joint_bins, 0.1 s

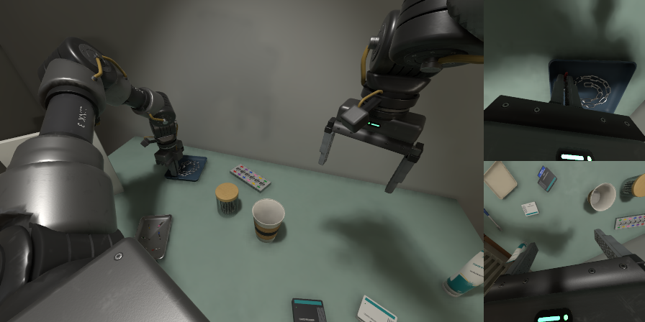R joints 145 -17 -129 80 -36 60 -161, 479 81 323, 0 0 -100, 0 100 0, 110. L joints -52 122 3 82 -38 25 41, 432 661 26, 0 0 -100, 94 34 0, 5. Torso joints 653. Base. Camera 117 56 581, 60 50 -62, 64 -77 0

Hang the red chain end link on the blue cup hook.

128 128 128 128 128 128 128 255 140 129 124 131 121 131 128 12 128 128 128 128
